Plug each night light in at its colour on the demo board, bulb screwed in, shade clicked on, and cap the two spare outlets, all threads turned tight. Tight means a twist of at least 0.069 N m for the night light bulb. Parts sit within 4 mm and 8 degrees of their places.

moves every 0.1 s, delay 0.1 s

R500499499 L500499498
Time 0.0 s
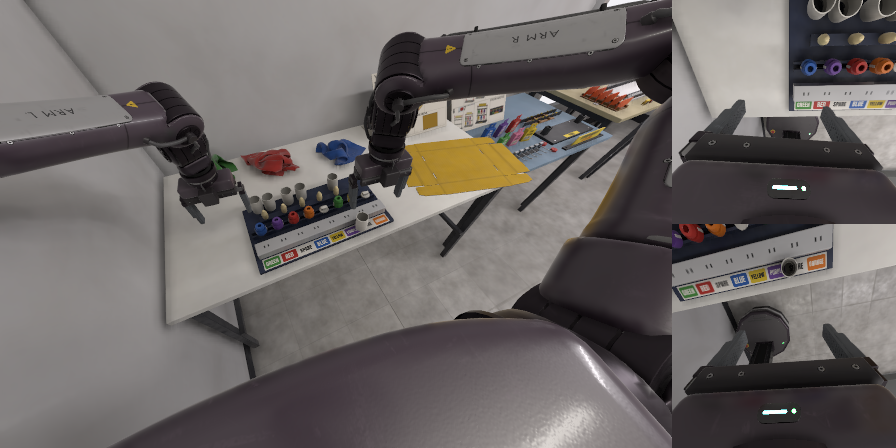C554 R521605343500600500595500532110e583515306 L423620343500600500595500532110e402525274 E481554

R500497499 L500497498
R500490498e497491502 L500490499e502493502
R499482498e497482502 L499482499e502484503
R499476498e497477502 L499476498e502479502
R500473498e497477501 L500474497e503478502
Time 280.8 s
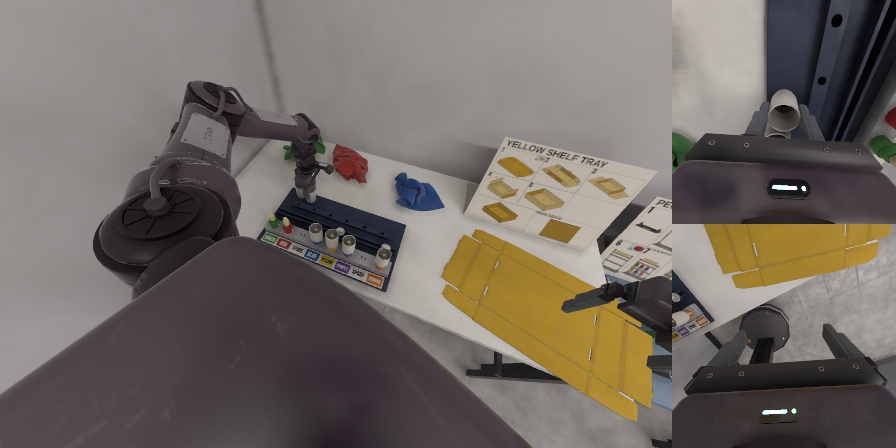C557 R608604260500600500572500430110e605515187 L471674397500600500460500408041e440560344 E544557

L500499498500500500490
hold
hold
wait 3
L499494498
L499488498
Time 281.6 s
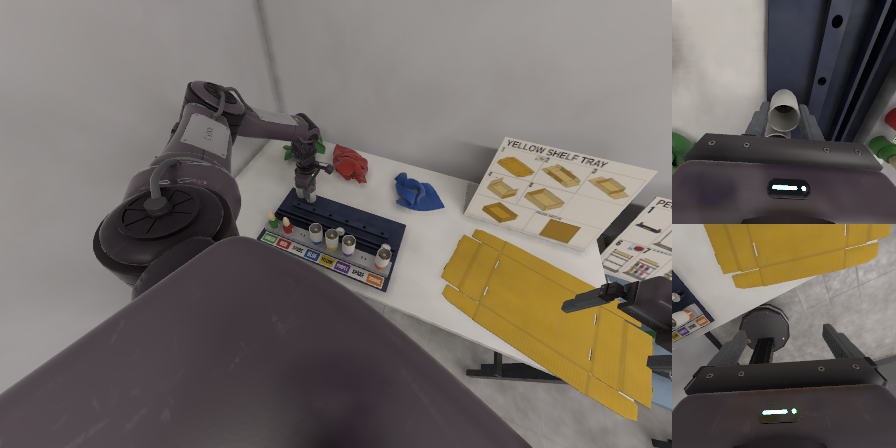C557 R608604259500600500572500430110e605515187 L471673397500600499460500408041e439559344 E544557

L499478498
L499469496
L497460491
L495455486
L491458478500500501500
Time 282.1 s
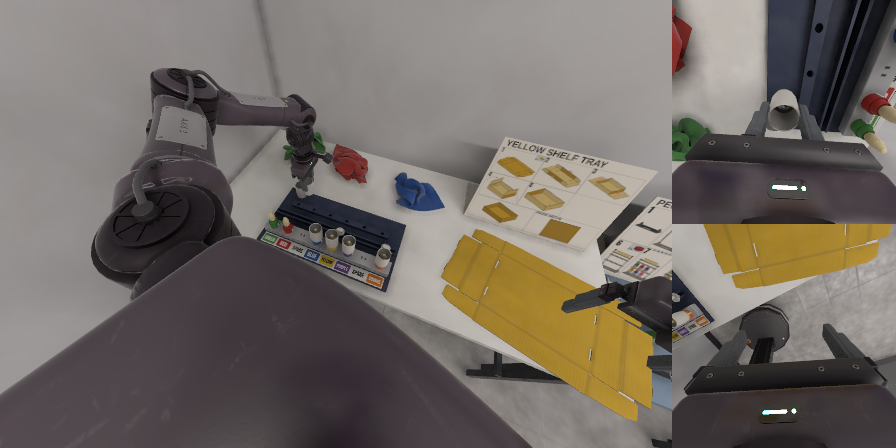C557 R608604259500600500572500430110e605515187 L470658394501600500460500408041e431554342 E544557

L488465470
L485475462
L482485457
L480493454
L481497454
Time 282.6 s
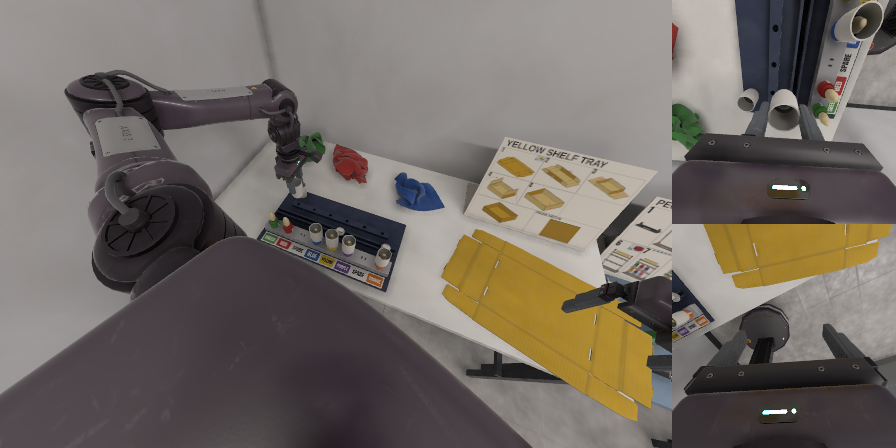C557 R608604260500600500572500430110e605515187 L461644374500600500460500408041e408551328 E544557

L483500458
L487501465e481507476
L490503473e486504483
L493504482
L496505489
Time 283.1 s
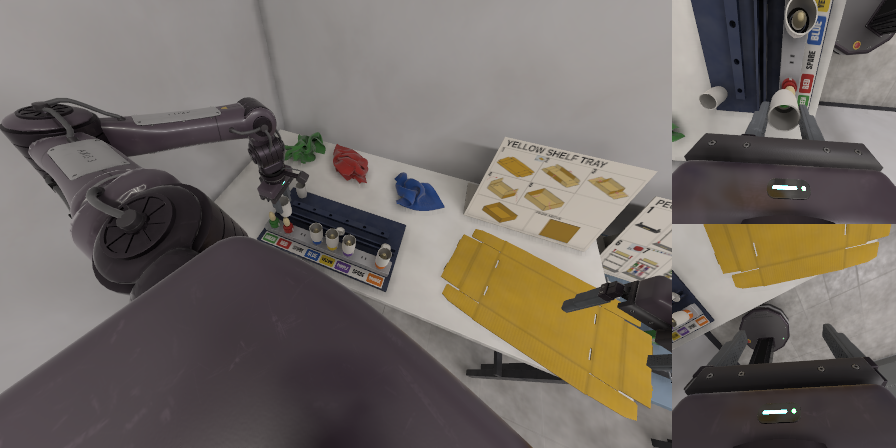C557 R608604260500600500572500430110e606515188 L454645357500600500460500408041e398553316 E544557

L498504494
hold
hold
hold
L500503498
L500509499
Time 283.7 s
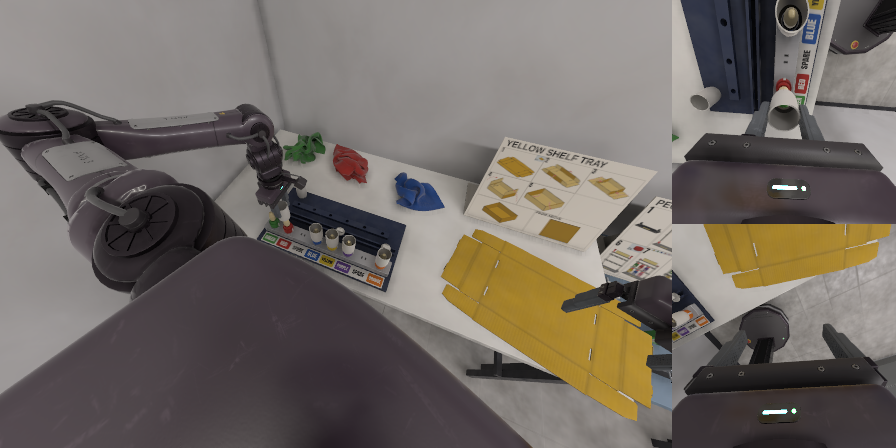C557 R608604260500600500572500430110e605515188 L453646356500600500460500408041e397553315 E544557

L500515499
L500519499
L500521499
L500520498
L499516498
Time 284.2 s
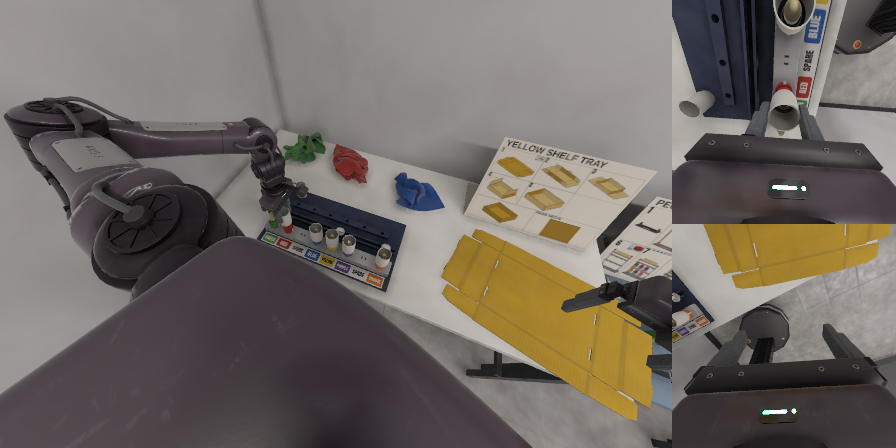C557 R608604260500600500572500430110e605515188 L453656356500600499460499408041e399553319 E544557

L500513498
L500509499
L500507499
L499507499
L499508499
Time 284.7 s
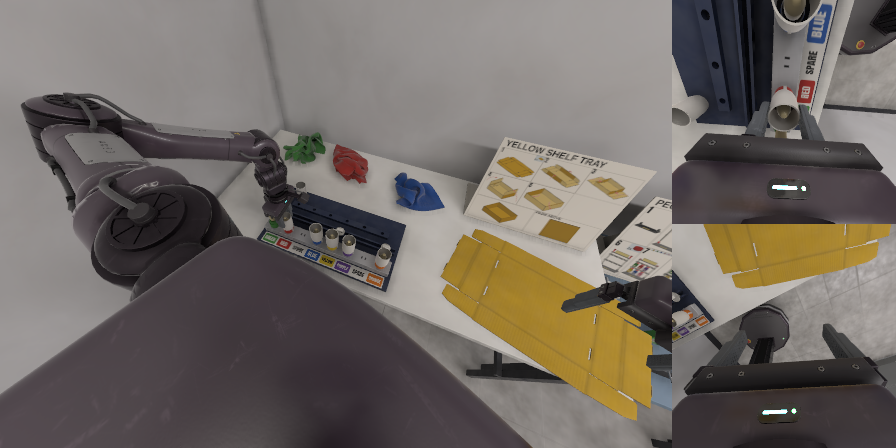C557 R608604260500600500572500430110e605515188 L453662356500600500460500408041e401553322 E544557

hold
hold
L499505498
L499503498
L499500498
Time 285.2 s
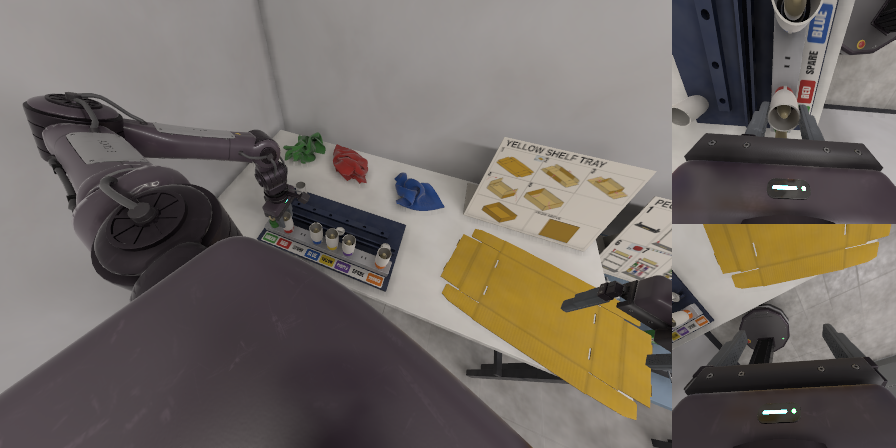C557 R608604260500600500572500430110e605515189 L453662356500600500460500408041e401553322 E544557

L499498498
hold
hold
hold
hold
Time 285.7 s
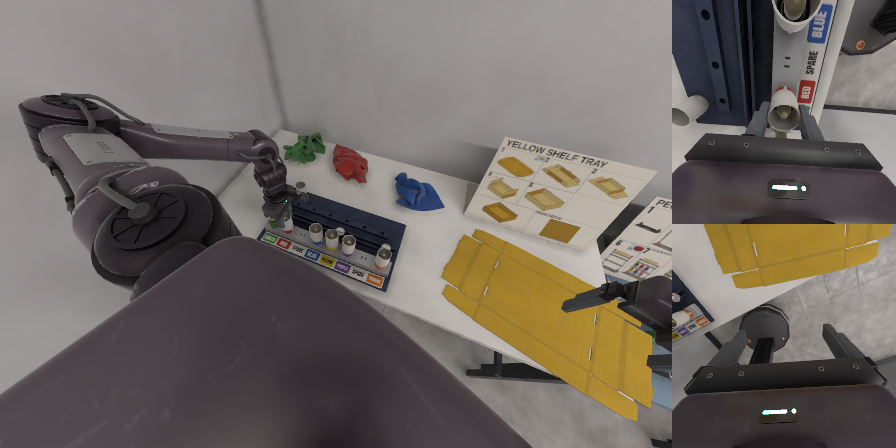C557 R608604260500600500572500430110e605515188 L453662356500600500460500408041e401553320 E544557

L500498498500500500515
hold
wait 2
L500498499
hold
L500498500
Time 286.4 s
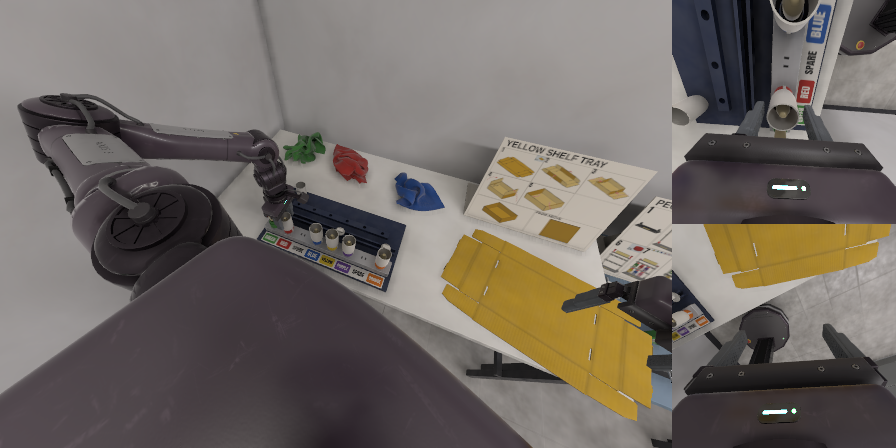C557 R608604260500600500572500430110e605515188 L453661356500600500460500408056e401553321 E544557

L500494499
L500488499
L500481499
L500477500
L502479510
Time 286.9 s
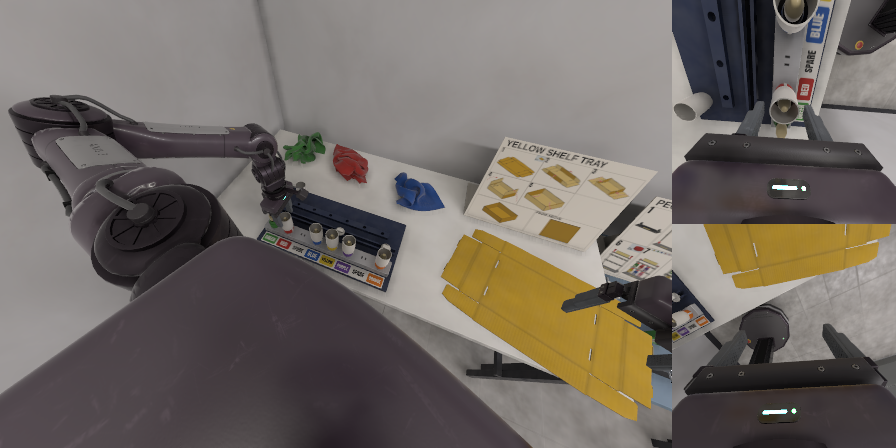C557 R608604260500600500572500430110e605515188 L453655356500600500460500408056e399552318 E544557

L504485523
L507492536
L508497546
L508499551
L508500551
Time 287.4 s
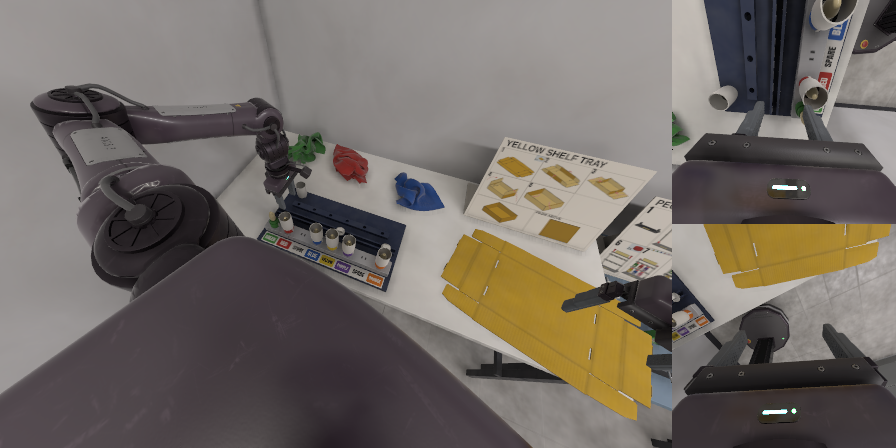C557 R608604260500600500572500430110e606515188 L456650372500600500460500408056e406552326 E544557

L508504550e540498531
L508509548e545498530
L506517539
L504522529
L502523516
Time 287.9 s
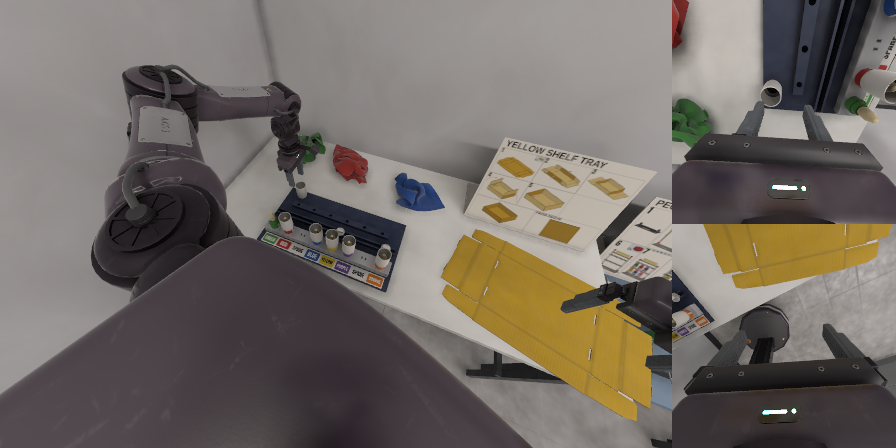C557 R608604260500600500572500430110e605515187 L461655398500600499460499408056e427552341 E544557

L501519506
L499512500
L499506499
L500502499
hold
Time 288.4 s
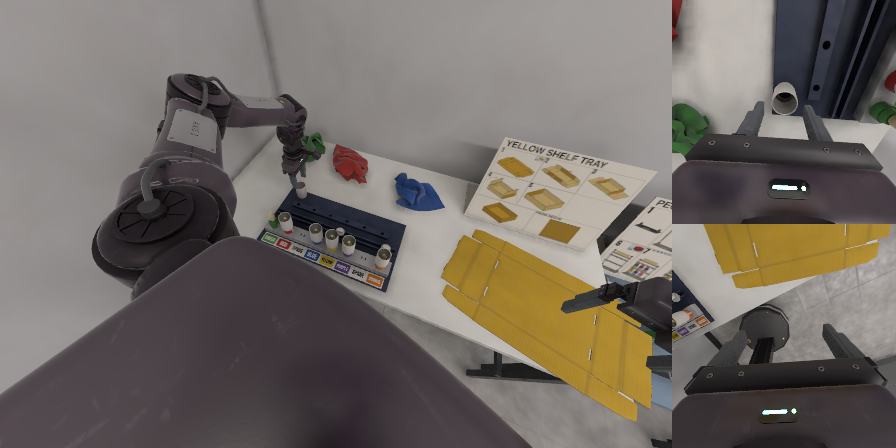C557 R608604259500600500572500430110e605515187 L461664403500600500460500408056e435556343 E544557

hold
L500499498
L499500498
L499503497
L500508496
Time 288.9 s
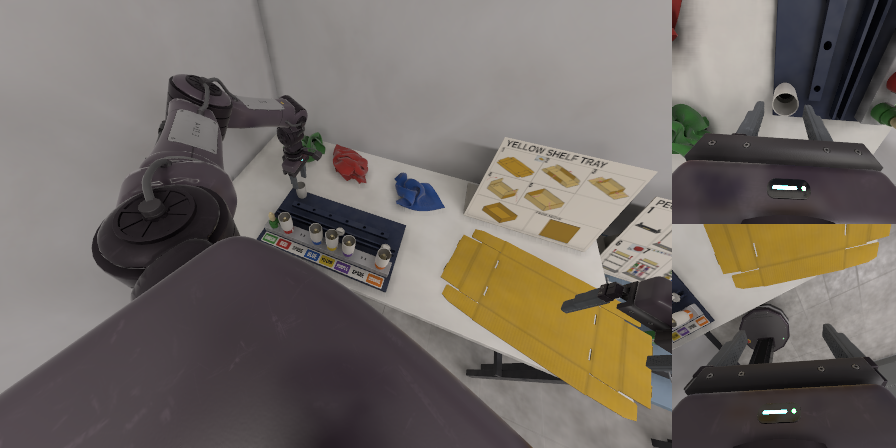C557 R608604259500600500572500430110e605515187 L461665403500600500460500408056e435557343 E544557

L501515497
L501520498
L500516498
L500509499
L499503499
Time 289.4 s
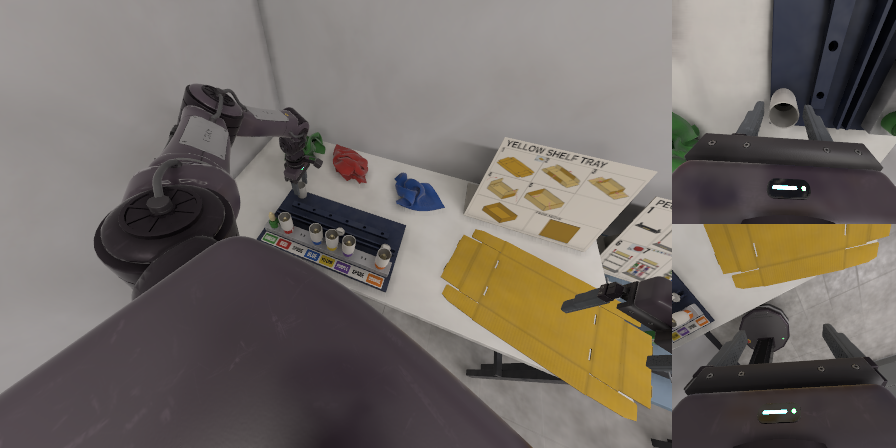C557 R608604259500600500572500430110e605515187 L461673403500600500460500408056e439561344 E544557

hold
hold
L500499498500500500460
L500499498500500500460
L500499498500500500460
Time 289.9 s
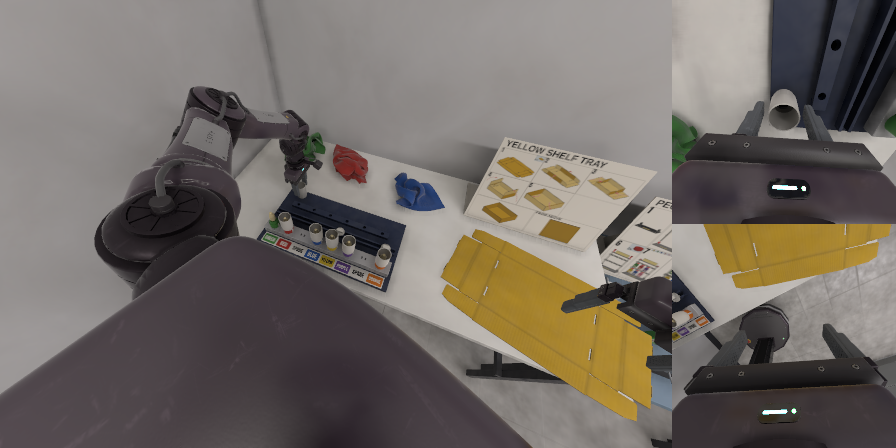C557 R608604260500600500572500430110e605515187 L461674403500600500460500408056e439562344 E544557

hold
L500498498500500500460
L500498498500500500490
L500498499500500500490
L500499499500500500490
L500499498
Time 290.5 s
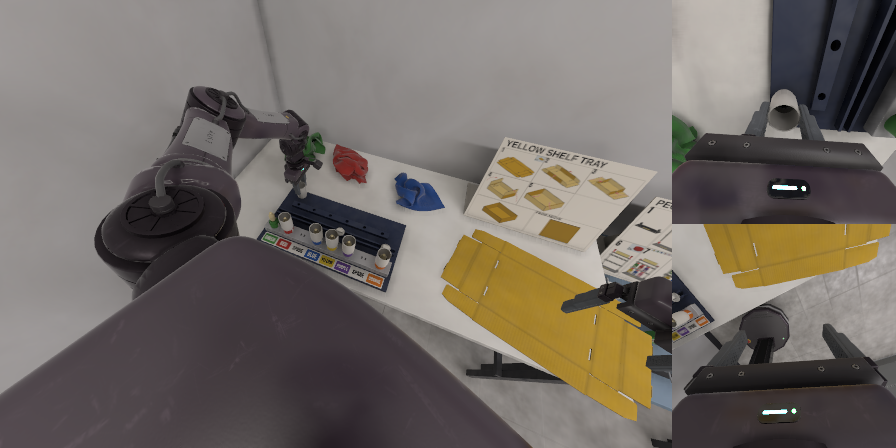C557 R608604259500600500572500430110e605515187 L461674403500600500460500408041e439562344 E544557

hold
hold
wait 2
L500494498
L500487498
L500477498
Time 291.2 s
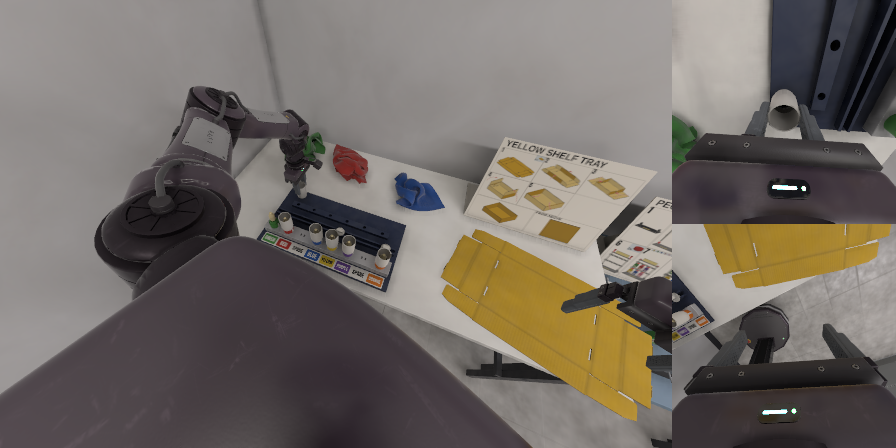C557 R608604259500600500572500430110e605515187 L461673402500600499460500408041e438560344 E544557

L498468496
L496460491
L493455485
L489458477
L485465469
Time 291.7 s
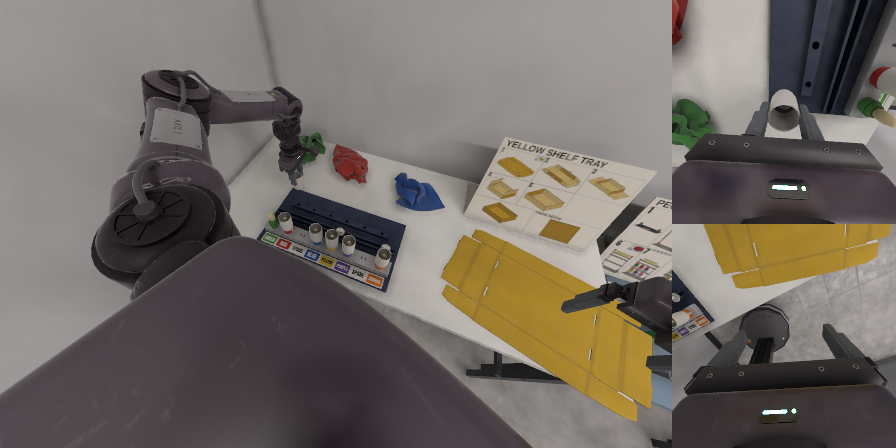C557 R608604259500600500572500430110e605515187 L459653398500600500460500408041e422552338 E544557

L482476462
L479486457
L477494454
L478498454e469508465
L481500458
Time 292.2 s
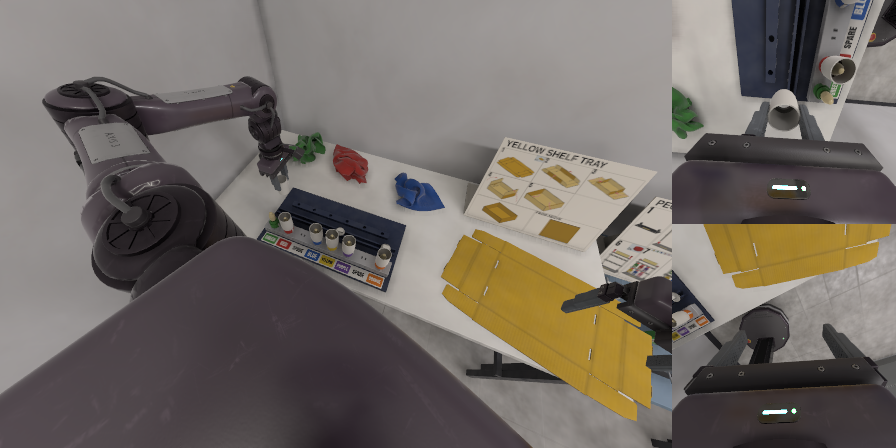C557 R608604260500600500572500430110e606516188 L448644377500600500460500408041e401553321 E544557

L485501465
L487503473e487495482
L491504481e493491490
L495504489
L498503495
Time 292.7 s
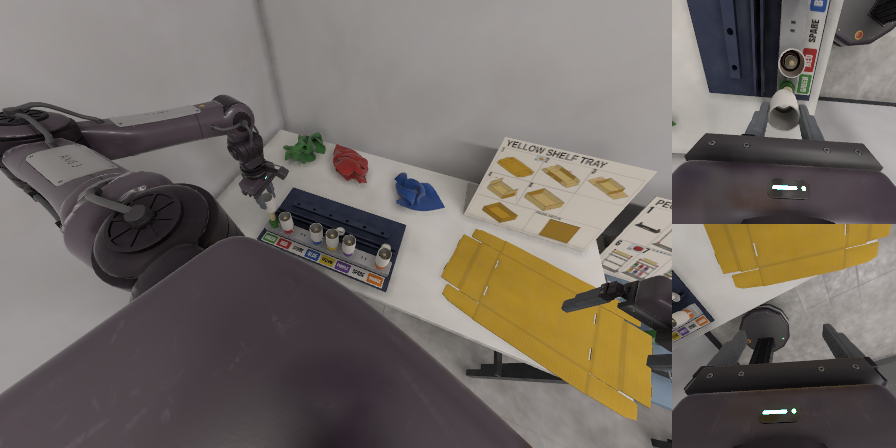C557 R608604260500600500572500430110e606515188 L441646363500600500460500408041e394552311 E544557

L499502497
hold
hold
hold
L500503499
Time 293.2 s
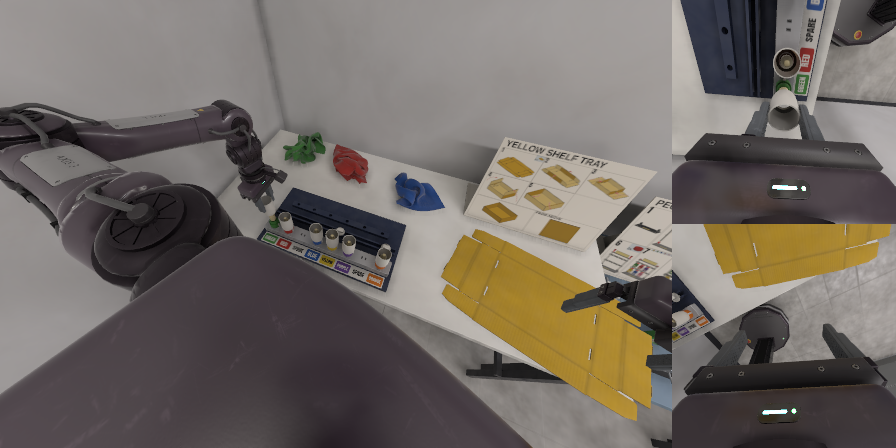C557 R608604260500600500572500430110e606515188 L440647361500600499460500408041e394552310 E544557

L500508499
L500514499
L500519499
L500521499
L500520498501500500500
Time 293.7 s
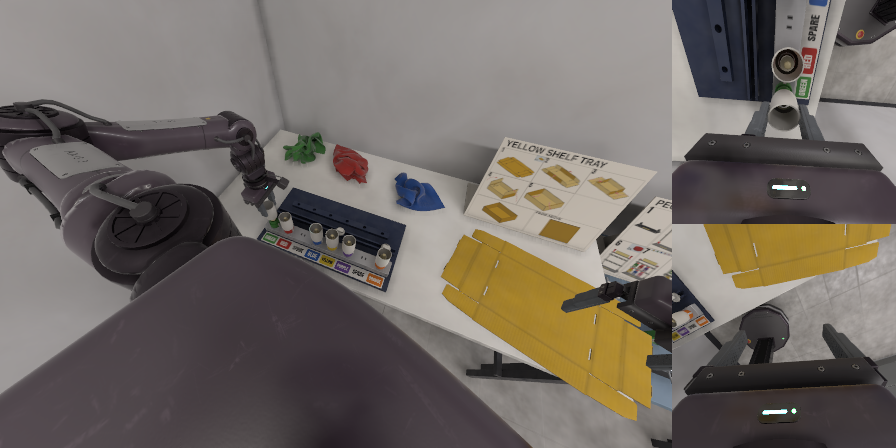C557 R608604260500600500572500430110e606515188 L440655362500600499460499408041e395552313 E544557

L500516498
L499513499
L500510498
L500506498
L500506498
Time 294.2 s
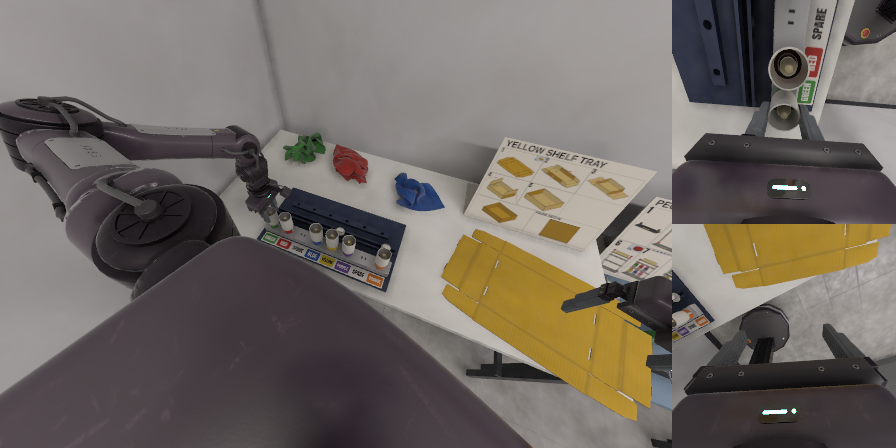C557 R608604260500600500572500430110e605515188 L440662362500600500460500408041e398551317 E544557

L500508498
hold
hold
L499506498
L499503498
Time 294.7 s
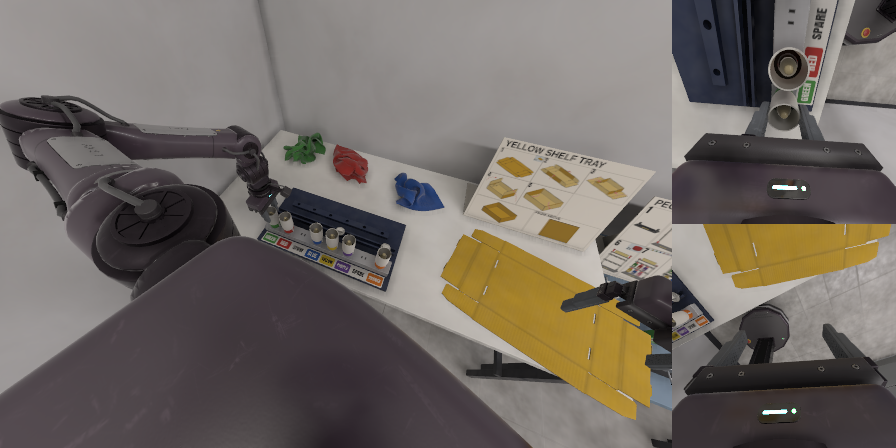C557 R608605260500600500572500430110e606516189 L440662362500600500460500408041e398552318 E544557

L499500498
L500498498
hold
L500498498
hold
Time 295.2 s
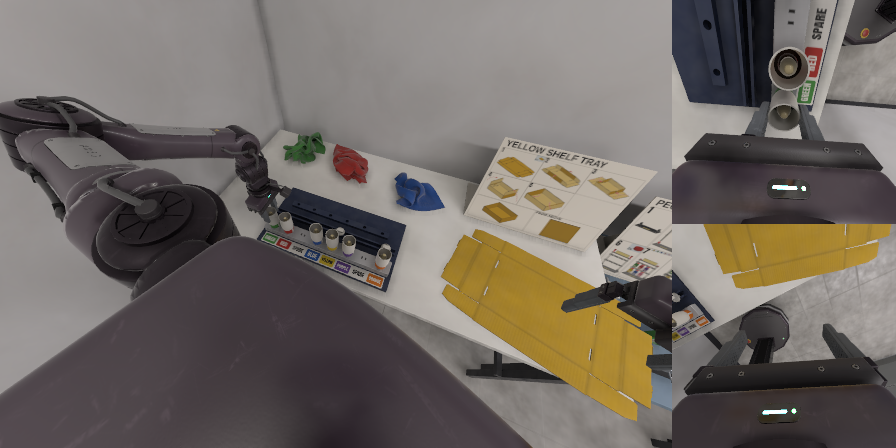C557 R608604260500600500572500430110e606515188 L440662361500600500460500408041e398551316 E544557

hold
L500498498500500500515
hold
hold
hold
L500498499
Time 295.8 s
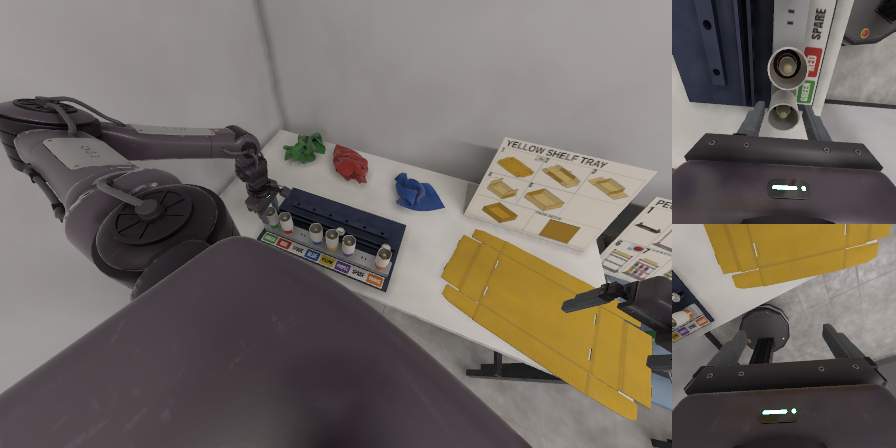C557 R608604260500600500572500430110e606515188 L440662361500600500460500408056e397551316 E544557

L500494500
L501489499500500500469
L504482498
L510478498e499502498
L523480496e504504506
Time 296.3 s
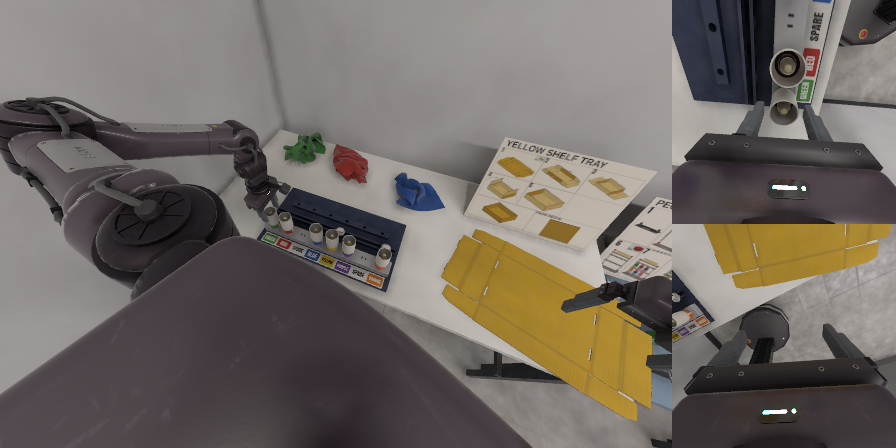C557 R608604260500600500572500430110e606515188 L442656361500600500460500408056e396551314 E544557

L536485495
L545491494
L551496493
L552499493
L552499493
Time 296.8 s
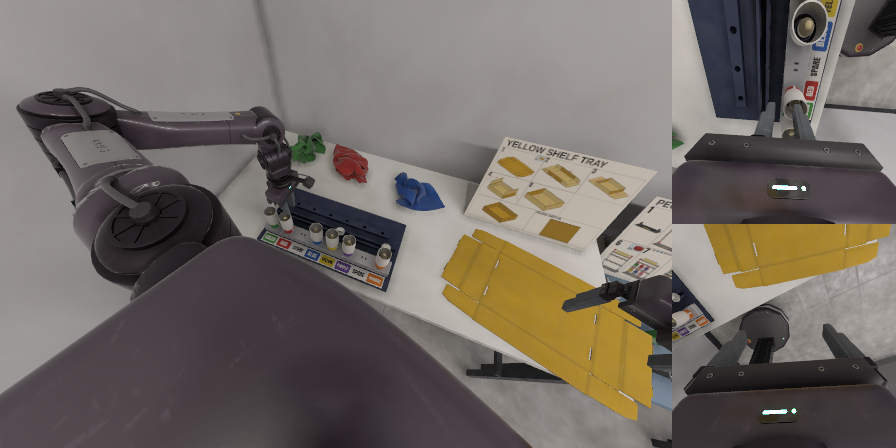C557 R608604260500600500572500430110e606515188 L461650359500600500460500408025e403552323 E544557

L551500492
L551503492e543499531
L548510493
L543518495
L531526495
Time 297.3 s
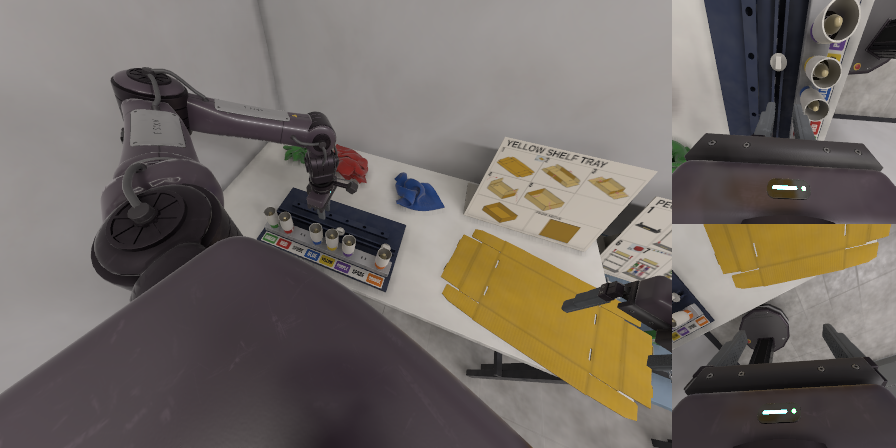C557 R608604260500600500572500430110e605515188 L492654355500600500460500408025e429553342 E544557

L520528496
L510524497
L504518498
L501512499
L500507500
